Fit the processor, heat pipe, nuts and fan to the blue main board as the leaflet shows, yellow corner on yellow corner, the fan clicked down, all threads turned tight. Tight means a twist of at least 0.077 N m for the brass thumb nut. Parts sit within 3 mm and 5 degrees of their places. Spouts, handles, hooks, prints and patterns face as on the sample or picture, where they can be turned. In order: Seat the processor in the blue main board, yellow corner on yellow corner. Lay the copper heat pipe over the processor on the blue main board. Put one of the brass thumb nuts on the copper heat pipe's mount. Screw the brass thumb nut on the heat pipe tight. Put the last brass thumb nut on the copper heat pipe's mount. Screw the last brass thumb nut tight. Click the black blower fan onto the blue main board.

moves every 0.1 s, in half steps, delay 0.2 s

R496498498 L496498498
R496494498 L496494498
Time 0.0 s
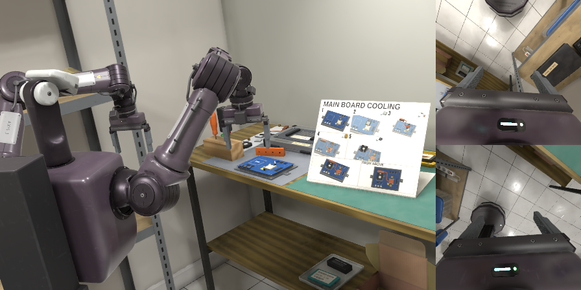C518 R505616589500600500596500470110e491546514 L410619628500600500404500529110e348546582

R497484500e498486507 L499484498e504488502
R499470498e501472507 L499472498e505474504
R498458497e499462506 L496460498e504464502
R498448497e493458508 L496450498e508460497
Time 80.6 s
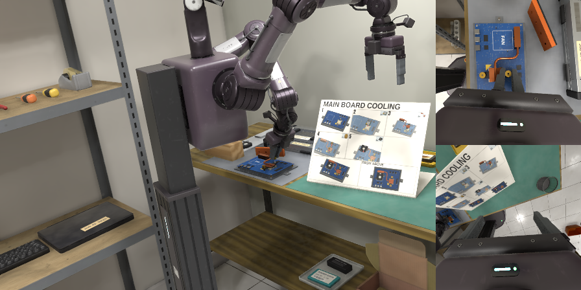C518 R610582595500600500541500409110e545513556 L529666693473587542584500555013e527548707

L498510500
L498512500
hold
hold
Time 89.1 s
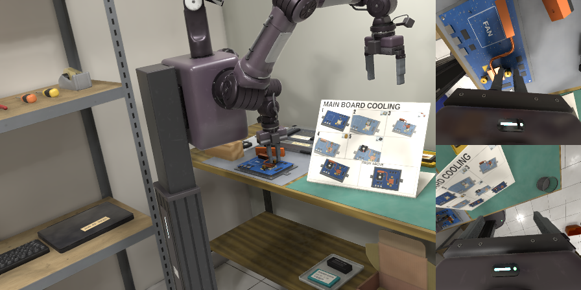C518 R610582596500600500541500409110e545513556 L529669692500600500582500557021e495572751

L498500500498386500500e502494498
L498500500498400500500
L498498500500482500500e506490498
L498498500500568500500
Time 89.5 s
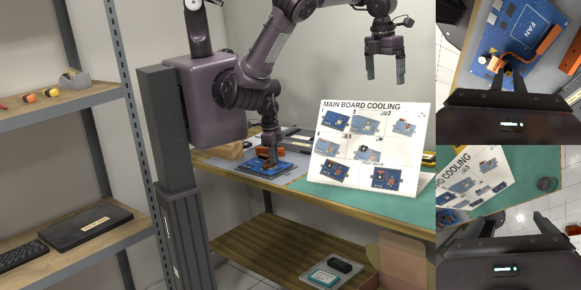C518 R610582596500600500541500409110e545513556 L529669692500600500523500597021e495572751

L498498502500606500500
L498498502500614500500e508482495
L498498502502616500496
L498498502502616500505
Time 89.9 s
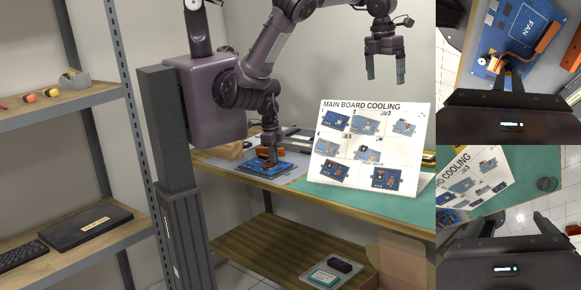C518 R610582595500600500541500409110e545513556 L529669692500600500564500577014e496569750

L498498502500614500500
L498498502500614500500
L498498502500614500500
L498498502500616498500
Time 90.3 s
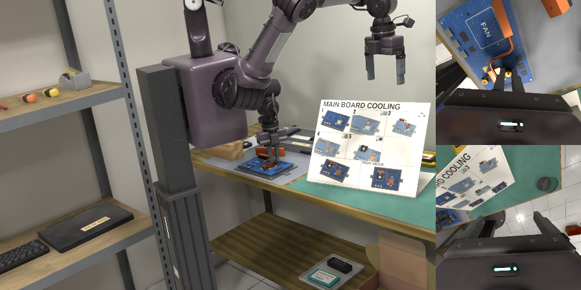C518 R610582595500600500541500409110e545513556 L529669692500600500599500490014e497566750

L498498502500616498500e509482491
L498498502502614500500
L498498502502614500500
L498498502500616500500e509478491
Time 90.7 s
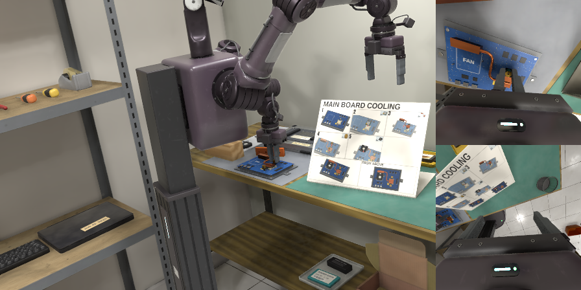C518 R610582595500600500541500409110e545513556 L529669692500600500556500417014e498563748

L498498502500616500500
L498498502500614500500e504490496
L498498502500614500500e496510506
L498498502500616500500
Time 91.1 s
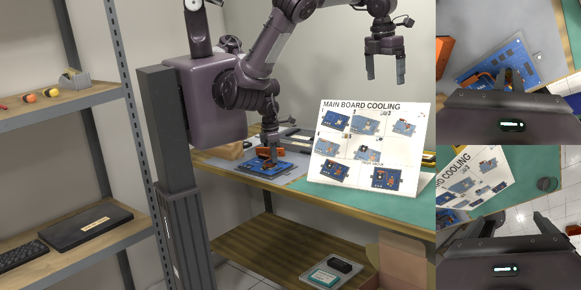C518 R610582595500600500541500409110e545513556 L529669692500600500473500404014e500559747

L498498502500616500500
L498498502500614500500e500502500
L498498502500614500500
L498498502500614500510e502496498
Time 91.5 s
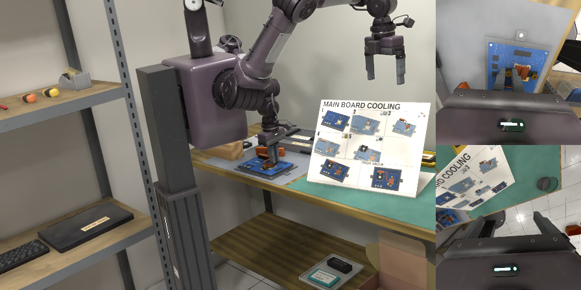C518 R610582595500600500541500409110e545513556 L529669692500600500414500449014e500560747

L498498502500616500508e500504500
L498498502500608500500
L498498500500566500500
L498498498500524500500
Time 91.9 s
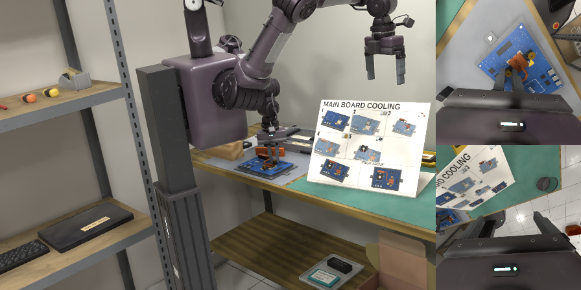C518 R610582595500600500541500409110e545513556 L529669692500600500405500532023e499560747

hold
hold
hold
hold
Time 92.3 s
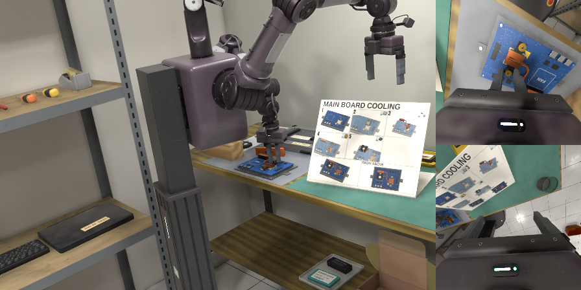C518 R610582596500600500541500409110e545513556 L529669692500600500413500550022e500559747

L498500502500452500500
L498500500500404498500
L498500500500386498500
L498498500500386500500
L498498500500386500500e493514508
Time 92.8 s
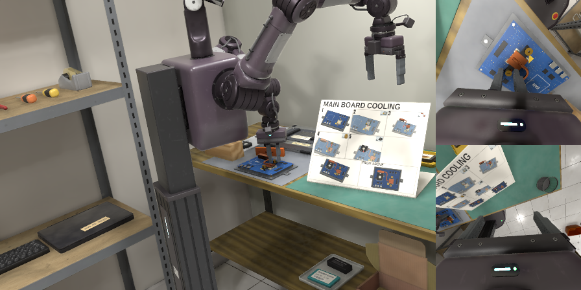C518 R610582596500600500541500409110e545513556 L529669692500600500400500506022e498563748

L498500500500386500500
L498500500500384500500
L498500500500384498500
L498498500500386498500e494514504
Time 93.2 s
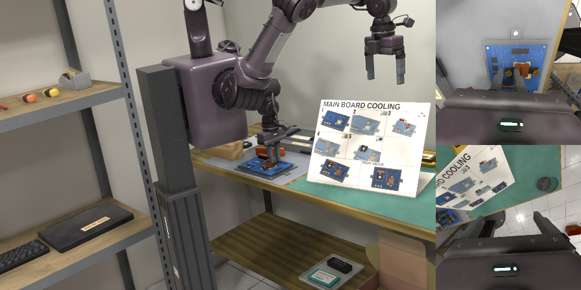C518 R610582595500600500541500409110e545513556 L529669692500600500431500428022e497567750

L496498500500386500500
L498498500500384500500
L498500500500386500500
L498500500500386500500e498512504
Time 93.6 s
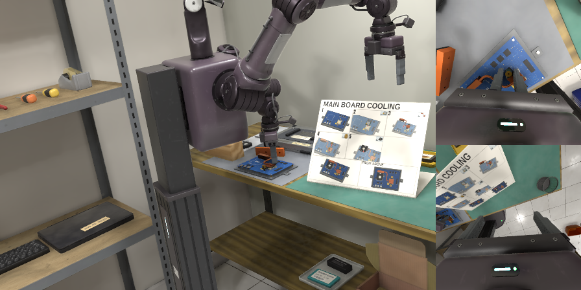C518 R610582596500600500541500409110e545513557 L529669692500600500511500401022e496571751

L498500500500384500500
L498498500500386498500e502496498
L498500500500386500500e504492500
L498498500500384500500
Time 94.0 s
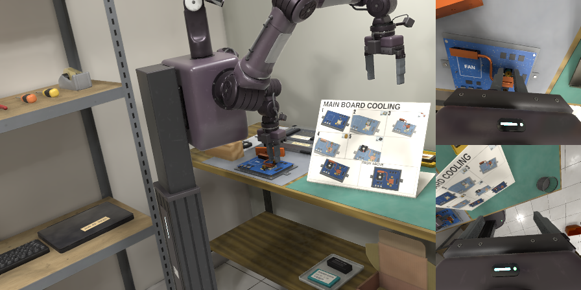C518 R610582596500600500541500409110e545513556 L529669692500600500583500444022e495573751

L498498500500384500500e498510502
L498500500500386500500e504494500
L498500500500386500500e506490498
L498500500500386498500
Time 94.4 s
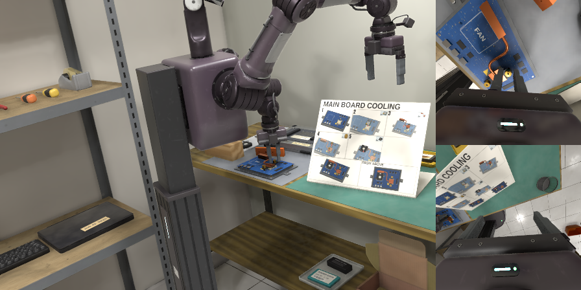C518 R610582596500600500541500409110e545513556 L529669692500600500593500537022e495573751

L498498500500384498489e498508500
L498498500500384500500
L498500500498402500500e498506500
L498500500500482500500
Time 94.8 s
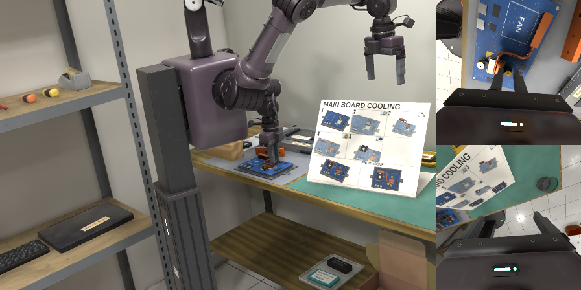C518 R610582596500600500541500409110e545513556 L529669692500600500531500595022e495574751

L498498502500568500500
L498498502500606500500
L498498502500614500496e508482497
L498498502500616500500
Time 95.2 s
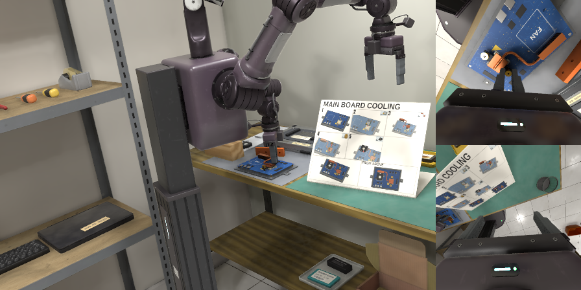C518 R610582595500600500541500409110e545513556 L529669692500600500555500583014e495573751

L498498502500616500500
L498498502502616500500e510478495
L498498502502614498500
L498498502500614500500
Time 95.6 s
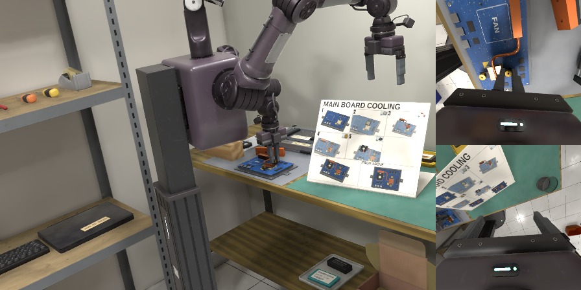C518 R610582595500600500541500409110e545512556 L529669692500600500598500522014e496569750

L498498502500616500500e504482496
L498498502500616500500
L498498502500614498500e509480491
L498498502500614498500
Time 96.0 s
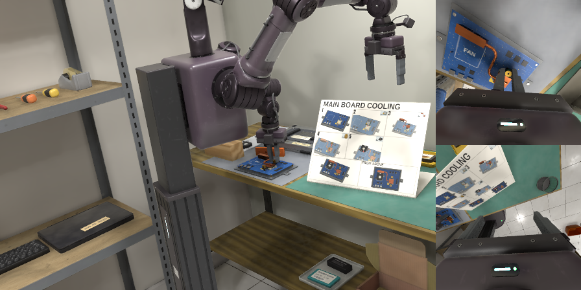C518 R610583595500600500541500409110e545513556 L529669692500600500580500439014e498565749

L500498502500616500500
L500498502502616500500e513478489
L500498502500614498500e507488492
L500498502500614498500e500500498
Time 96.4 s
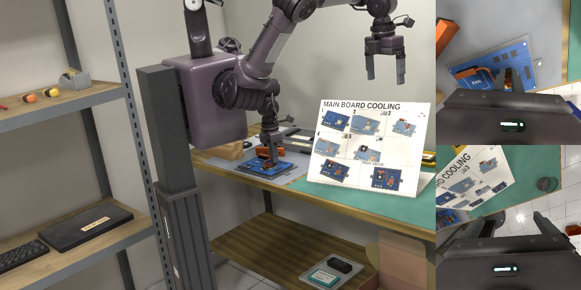C518 R610582595500600500541500409110e545513556 L529669692499600500505500400014e500560747

L498498502500614498500
L498498502500614500500e500502500
L498498502502616500500
L498498500500616500500
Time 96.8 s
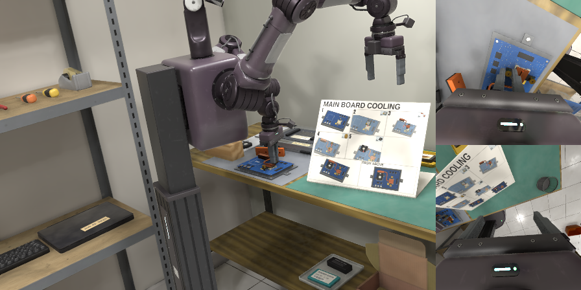C518 R610582595500600500541500409110e545513556 L529669692500600500420500440014e499560747

L498498500500614500510e498506504
L498498500500614500508
L498498500500608500500
L498498500500568500500
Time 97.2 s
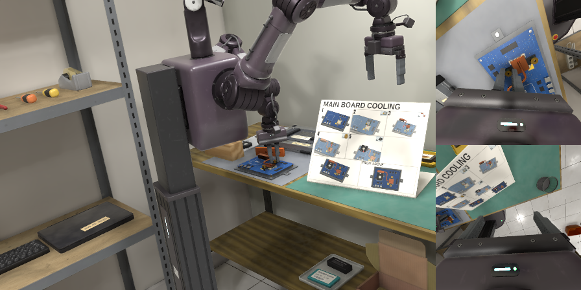C518 R610582596500600500541500409110e545513556 L529669692500600500402500522014e500560747

L498498500
hold
L498500500500500500500
hold
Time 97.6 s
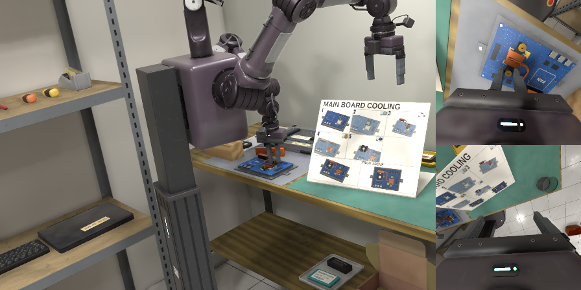C518 R610582596500600500541500409110e545513556 L529669692500600500413500550022e500558747

hold
L498498500
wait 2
L498500502500452498500
L498500502500404498500
L498498500500386500500
L498498500500384500500
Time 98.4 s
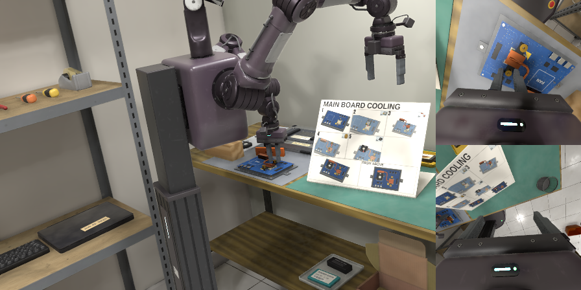C518 R610582595500600500541500409110e545513556 L529669692500600500404500527022e499561748

L498500500500384500500
L498500500500386500500e496516504
L498500500500386500500
L498498500500386498500
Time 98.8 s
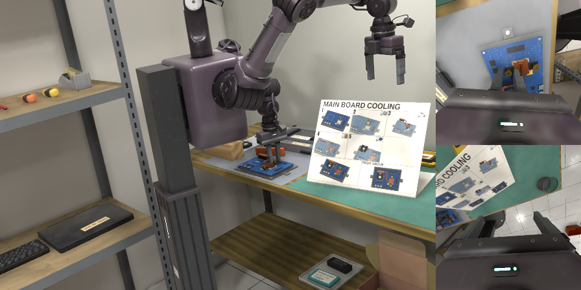C518 R610582596500600500541500409110e545513556 L529669692500600500417500444022e498565749

L498498500500384498500
L498500502500384500500e498514502
L498500500500384500500
L498498500500386500500
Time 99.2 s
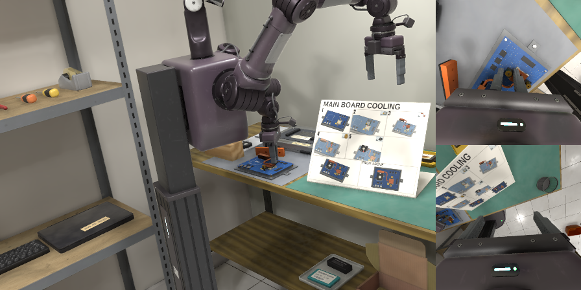C518 R610582596500600500541500409110e545513556 L529669692500600500489500401022e496569750

L496500500500386500500
L498500500500386498500e496516502
L498498500500386498500e498506502
Re506500506 L498498500500386500500e504490498
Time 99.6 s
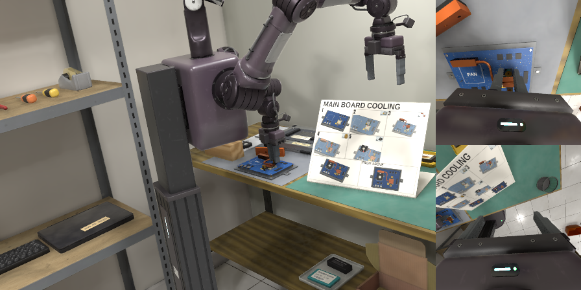C518 R610582596500600500541500409110e545513556 L529669692500600500569500428022e495573751

L498500500500386500500
L498500500500384500500e500508500
L498498500498384500500e498502500
L498498500500386500500e504492500
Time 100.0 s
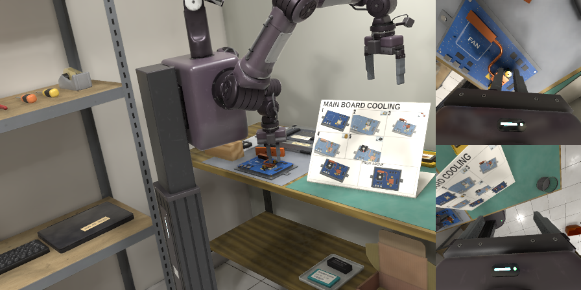C518 R610582595500600500541500409110e545513556 L529669692500600500600500505022e495573751

L498500500500386500500
L498500500500384500489e500506500
L496500500500384500500e504494500
L498498500500402498500e506486498
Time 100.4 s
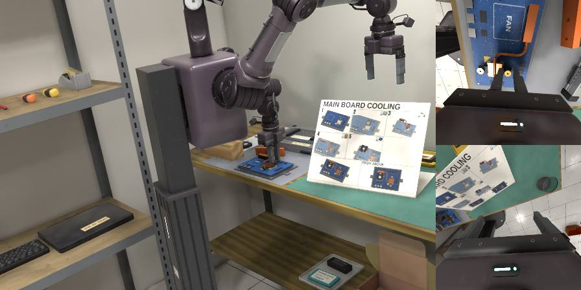C518 R610582596500600500541500409110e545513556 L529669692500600500551500586022e495573751

L498498500500482500500
L500498502500568500500
L500498502500606500500
L500498500500614500496e511482493
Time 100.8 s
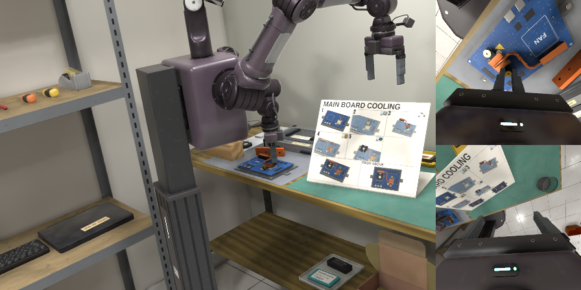C518 R610582595500600500541500409110e545513556 L529669692500600500527500596014e495571751

L500498500500616498500
L500498500500616498500
L498498500500616500500
L498498500500616500500
